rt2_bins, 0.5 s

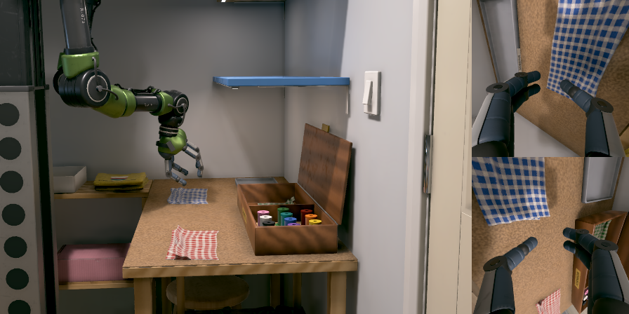R 372 63 92, 50 -1 -87, 87 -1 50, 40, tips 0 -29 145, 12 28 147, -12 28 147. L 373 251 92, 50 -1 -86, -86 1 -50, 31, tips 0 24 146, 12 -24 146, -12 -23 147. Base. Camera 364 -1769 410, 8 99 -14, 100 -8 -1

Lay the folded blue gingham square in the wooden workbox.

0 98 153 103 128 183 125 175 128 128 128 128 128 128 128 128 128 101 153 103 128 183 123 194 128 128 128 128 128 128 128 128 128 128 128 128
